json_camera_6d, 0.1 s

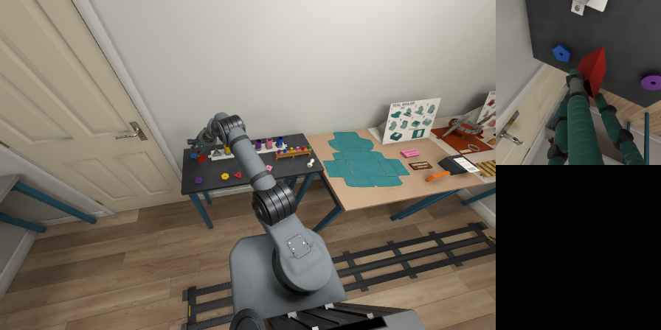R -316 -77 1021, -55 35 76, 77 58 28, 49. Base. Head -9 52. Camera 884, 0 -61 -79
{"arm": {"position": [-0.316, -0.077, 1.021], "rotation": [0.342, -0.739, 0.581, 0.765, 0.577, 0.284], "gripper": 0.049}, "base": [0.000, 0.000, 0.000], "head": [-0.163, 0.909]}

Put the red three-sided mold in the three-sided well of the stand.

{"arm": {"position": [-0.288, -0.105, 1.035], "rotation": [0.492, -0.684, 0.539, 0.709, 0.674, 0.209], "gripper": 0.039}, "base": [0.000, 0.000, 0.000], "head": [-0.164, 0.909]}
